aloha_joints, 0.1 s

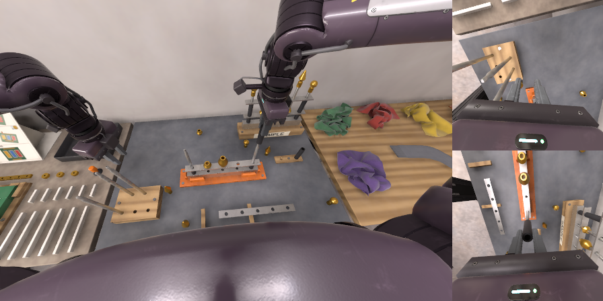R joints 138 36 -124 116 -72 33 74, 428 -159 1164, 0 0 -100, 100 -2 0, 20. L joints 136 62 -138 115 -76 16 -151, 428 324 1081, 0 0 -100, 96 -29 0, 27. Torso joints 821. Base. Camera 126 -7 1519, 55 -6 -83, -11 -99 0
[2.378, 1.077, -2.411, 2.000, -1.326, 0.275, -2.635, 0.25, 2.414, 0.635, -2.157, 2.024, -1.252, 0.572, 1.298, 0.18, 0.821, 0.000, 0.000, 0.000]

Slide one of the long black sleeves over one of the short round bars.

[2.379, 1.079, -2.412, 2.002, -1.327, 0.274, -2.635, 0.25, 2.387, 0.641, -2.161, 2.038, -1.234, 0.537, 1.311, 0.00, 0.821, 0.000, 0.000, 0.000]
